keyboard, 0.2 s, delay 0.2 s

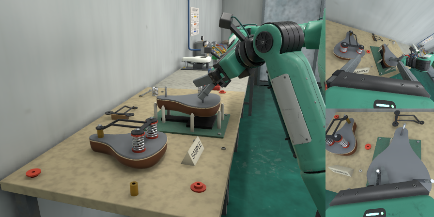R 136 280 1007, -64 77 -1, -1 0 100, 7. L 125 130 722, -47 39 79, 67 -42 61, 110. Base. Camera 414, -1 31 95, 100 3 0

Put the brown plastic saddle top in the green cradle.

R> f10 x7
